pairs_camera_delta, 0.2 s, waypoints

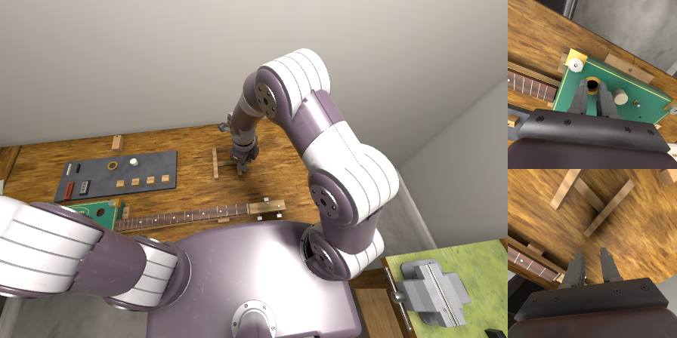R -30 -20 781, 0 48 88, 49 -77 42, 31. L -510 234 687, 1 48 88, -92 35 -18, 20. Base. Camera 785, 0 -48 -88

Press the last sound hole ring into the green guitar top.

R: position x=+1 y=+0 z=+0 rotation rx=+0.0 ry=-0.1 rz=+0.1 | L: position x=+1 y=+0 z=+0 | base forward=+0 left=+0 turn_left=+0.0
